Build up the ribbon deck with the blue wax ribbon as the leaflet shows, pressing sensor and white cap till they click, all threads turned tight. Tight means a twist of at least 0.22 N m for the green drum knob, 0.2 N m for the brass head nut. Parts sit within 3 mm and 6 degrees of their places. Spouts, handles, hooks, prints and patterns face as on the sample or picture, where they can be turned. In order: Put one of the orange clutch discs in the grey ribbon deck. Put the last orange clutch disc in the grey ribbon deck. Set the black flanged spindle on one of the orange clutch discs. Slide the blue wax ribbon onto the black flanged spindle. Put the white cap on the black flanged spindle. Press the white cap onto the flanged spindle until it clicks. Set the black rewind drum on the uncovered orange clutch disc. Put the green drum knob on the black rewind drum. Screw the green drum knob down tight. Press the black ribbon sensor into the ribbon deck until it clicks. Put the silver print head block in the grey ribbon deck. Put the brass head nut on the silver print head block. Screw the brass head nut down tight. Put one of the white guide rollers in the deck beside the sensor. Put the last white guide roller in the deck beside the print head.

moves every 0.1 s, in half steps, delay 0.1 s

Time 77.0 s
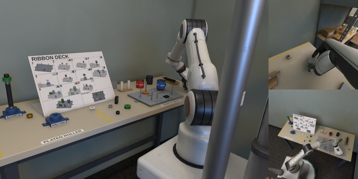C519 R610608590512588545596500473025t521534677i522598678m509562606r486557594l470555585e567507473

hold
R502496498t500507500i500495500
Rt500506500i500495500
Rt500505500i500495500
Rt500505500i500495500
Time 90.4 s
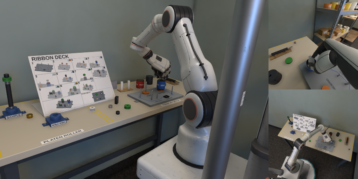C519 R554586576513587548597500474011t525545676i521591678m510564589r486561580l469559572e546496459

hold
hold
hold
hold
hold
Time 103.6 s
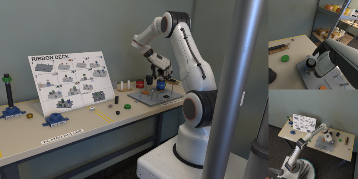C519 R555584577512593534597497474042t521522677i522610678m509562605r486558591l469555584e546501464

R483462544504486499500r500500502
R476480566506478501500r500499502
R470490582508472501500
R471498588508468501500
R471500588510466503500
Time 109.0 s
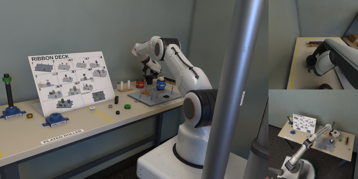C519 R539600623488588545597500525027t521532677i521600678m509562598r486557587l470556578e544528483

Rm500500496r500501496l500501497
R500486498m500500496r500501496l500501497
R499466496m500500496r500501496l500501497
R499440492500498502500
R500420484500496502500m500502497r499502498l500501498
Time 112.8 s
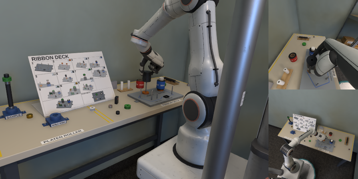C519 R529576557480589542591501542028t519532676i520600678m509564589r486561579l469560572e556478427

R502508498
R502508498t503523495
R500506498
R500506498
R502506498
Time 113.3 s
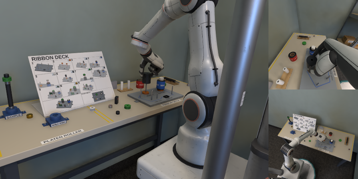C519 R529578557479588542591501542028t520532676i521600678m509564589r486561579l469560572e555479428

R502498498
hold
hold
hold
hold
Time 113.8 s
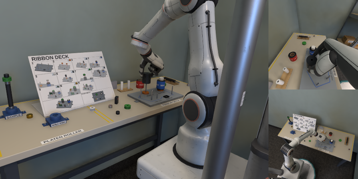C519 R529578557479588542591501542028t521532677i521600678m509564589r486561579l469560572e555479428

hold
hold
R502498500
R504500501
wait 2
R499496496
R495498495
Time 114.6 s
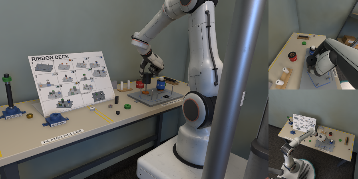C519 R529578557479588542591502542029t521532677i520600678m509564589r486561579l469560572e555479428

R493500495
Rt501524495i504477495
R500502498
R502506500
R502506500
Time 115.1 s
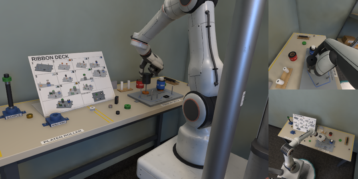C519 R529579557480588542591501542028t519532677i522600678m509564589r486561579l469560572e555479428

hold
R502498498
R502498498
hold
R502506498
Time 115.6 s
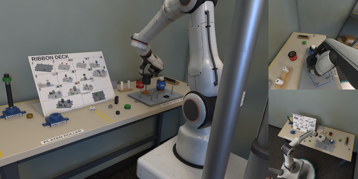C519 R529580557479588542591501542028t519532677i522600678m509564589r486561579l469560572e555479428

R500518500
R500530500t503523494
R500538498
R502538498
R500536500
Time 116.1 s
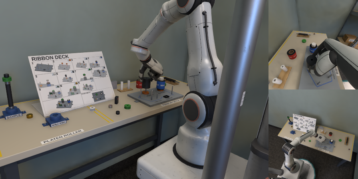C519 R529588557479588542591501542028t520532676i522600678m509564589r486561579l469560572e553480432

R500530500
R500524498
R500514498
R500506500
Rt504523495
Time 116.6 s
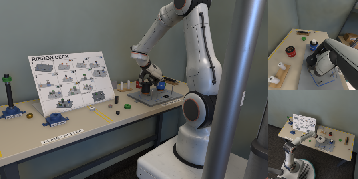C519 R529594557479588542591501542028t520532676i522600678m509564589r486561579l469560572e552481434

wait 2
R500502500t502512498i501488498
R500504500t499500500i500499500
Rt500499500i500501500
Rt500499500i500502500
Rt500498500i500502500
R502494498t500497500i500502500
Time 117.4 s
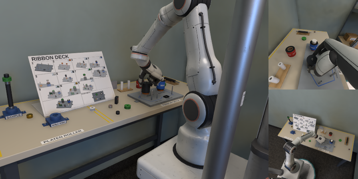C519 R529595557479588542591501542031t520530676i521603678m509564589r486561579l469560572e552482435

R502476498t500493500i500507500m500499506r500497504l501498505
R504456499t501495500i500505500m500498510r500496505l500498504
R509440511498496498500m500499512r500497510l501497508
R518434528494492497500m500500509l500499505
R535444552489488493500t501500500m500500506r500499505l500500505
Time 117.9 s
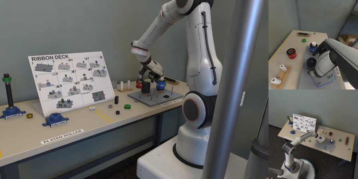C519 R530585559479589541590501544039t520524676i521609679m509562600r486557587l469557578e554480431

R547458573487484492500r500500503l500500502
R553474584487484492500m500500502r500500503l501500502
R553482584489482491500r500500503l501500502
R555490584489482489500l501500502
R555494586488482487500l500499502
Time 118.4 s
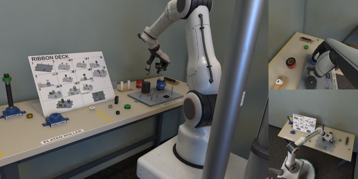C519 R543577579481595525582501557039t521524676i521609679m509562605r486557593l469557583e556486446

R553500588488480487500
R553504588488480487500l501499501
R553514586490480487500
R553526584490480485500
R548542577492482485500
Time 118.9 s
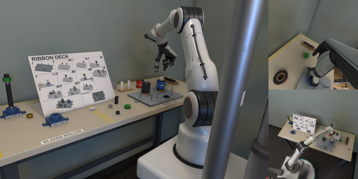C519 R558579602489599509570501571040t521524676i521609679m509562605r486557593l470556584e559503469

R539554566495484489500
R526560547497486490500
R518560530497490490500
R508556515499492492500
R503548508499494494500
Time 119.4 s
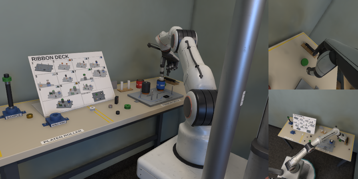C519 R567594615498600500560501580040t521524676i521609679m509562605r486557593l470556584e561521482

R500532502
R498522500502498498500
R498510498
hold
hold
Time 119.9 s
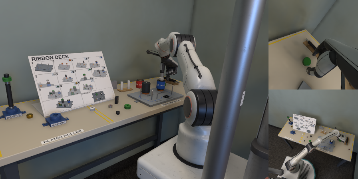C519 R567602616500600500558500582040t521524676i521609679m509562605r486557593l470556584e560523483

hold
hold
hold
R499496496
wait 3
R498500498t500503500i500496499
R496502501t501510499i501489498m500500498r500501498l500500498
